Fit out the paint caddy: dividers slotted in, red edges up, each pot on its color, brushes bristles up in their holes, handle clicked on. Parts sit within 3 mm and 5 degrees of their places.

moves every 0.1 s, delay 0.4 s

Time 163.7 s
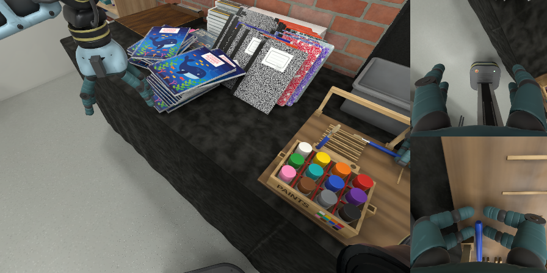C551 R653631333500600499431500427007t519489609i519512609m481513609r481487609e621562265 L450572338500600500598500522112t519566631i519434631m481434631r481566631e403529279

Rt500499500i500500499m500499500r500501500
Rt500501498i500498497m500496498r500504498
Rt500503497i500495495m500493496r500507496
Ri500494496m500493496r500507496
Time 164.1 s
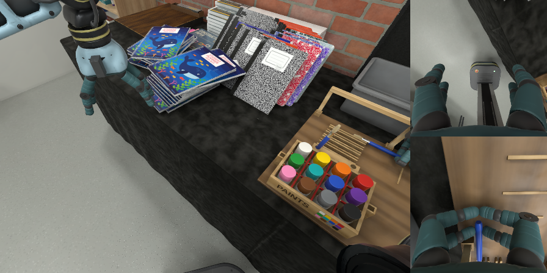C551 R653631333500600500431500427000t519494609i519507609m481513609r481487609e621562265 L450572338500600500598500522112t519566631i519434631m481434631r481566631e403529279

hold
R499498498
R500497498
R504495494
R509495489
R512495485t500500501i500499500m500499499r500501499
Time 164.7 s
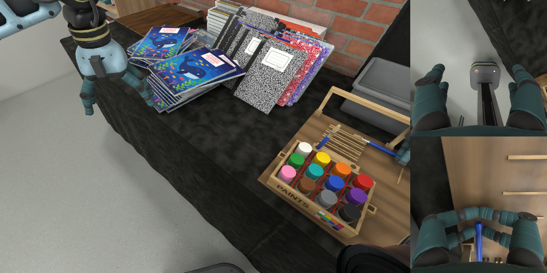C551 R653631333500600500431500427000t519494607i519506607m481512608r481488608e621562264 L450572338500600500598500522112t519566631i519434631m481434631r481566631e403529279

R514495485t500499501i500501501m500499500r500501500
R514495485t500499500i500501500
R512495485
R506497481500505500500t500501499i500498498m500497498r500503498
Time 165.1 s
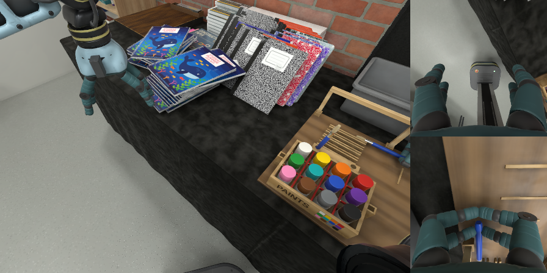C551 R655630330500600500431500427000t519494608i519506608m481512608r481488608e621563262 L450572338500600500598500522112t519566631i519434631m481434631r481566631e403529278

R498498476500511500500t500503498i500495497m500494497r500505497
R489499474500516500500t500504497i500494496m500493495r500507495
R482499474500518500500t500502499i500497498m500496497r500504497
R476498475500518500500t500500501i500501500m500499499r500501499
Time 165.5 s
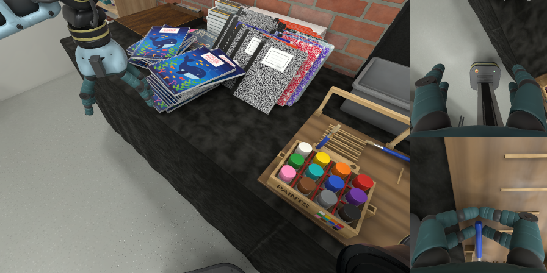C551 R660629325500600500430500428000t519493608i519507608m481512609r481488609e621566259 L450572338500600500598500522112t519566631i519434631m481434631r481566631e403529278

R473498476499518500500t500499500
R470499477499518500500
R468500477500517501500
R468500477500516501500t500503499i500497498m500496498r500504498
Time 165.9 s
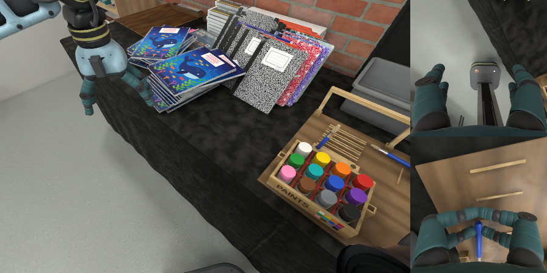C551 R655629316500600500417500444000t519494608i519507607m481512608r481488608e620573247 L450572338500600500598500522112t519566631i519434631m481434631r481566631e403529279

R468500479500515501500t500504498i500494497m500494496r500507496
R471501481499513501500
R474502484499511501500t500500501i500499500m500499499r500501499
R480502487500508501500i500501500
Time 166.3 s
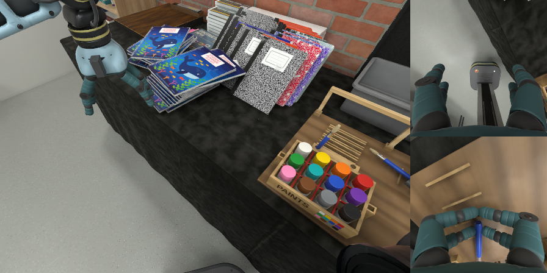C551 R644629308501600500407501463000t519493608i519507607m481512608r481488608e616578236 L450572338500600500598500522112t519566631i519434631m481434631r481566631e403529279

R485502491500505501500t500499500
R491503495
R496505497t500501499
Rt500503499i500497498m500496498r500504498
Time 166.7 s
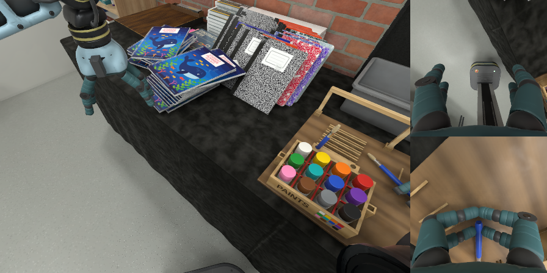C551 R635629302501600500403501477000t519494609i519507608m481512608r481488608e613581229 L450572338500600500598500522112t519566631i519434631m481434631r481566631e403529279

R499502499t500504497i500494496m500494496r500507496
Rt500502499i500496498m500496498r500504498
Rt500499500i500499500m500499499r500501499
hold
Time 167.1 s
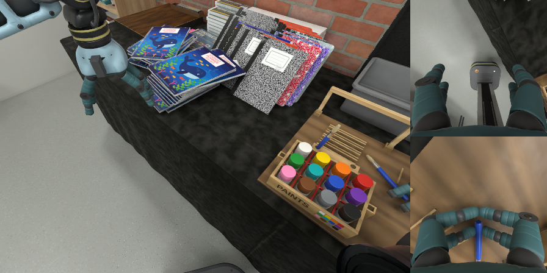C551 R633631301500600499402500479000t519494608i519507608m481512608r481488608e612582228 L450572338500600500598500522112t519566631i519434631m481434631r481566631e403529279

Ri500499500
Rt500499500i500502500m500500499r500501500
Rt500495501i500506501m500502501r500498501
Rt500493501i500508501m500503501r500497501
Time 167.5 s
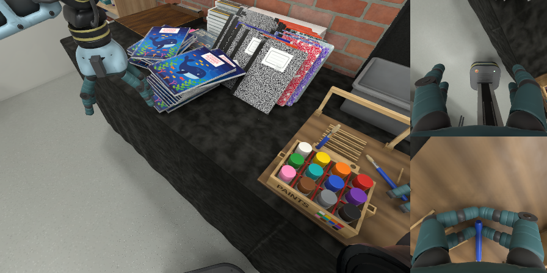C551 R633631301500600499402500479000t519493608i519507608m481512608r481488608e612582228 L450572338500600500598500522112t519566631i519434631m481434631r481566631e403529279

Rt500494501
Rt500496500
R500497499
R500488500500496500500
R499479501500489500500
R498480504500477500500
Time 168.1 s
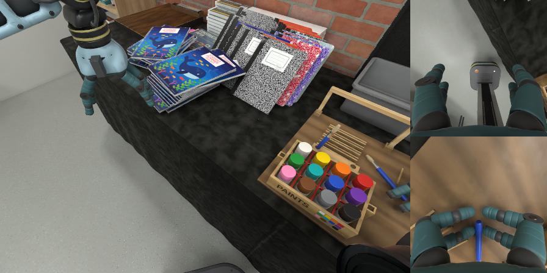C551 R633631301500600499402500479012t519486609i519514609m481514609r481486609e612582228 L450572338500600500598500522112t519566631i519434631m481434631r481566631e403529279

R497487507500465500500
R498493510500458500500e506494509
R497497511500455500500e505497511
R497498512500455500500
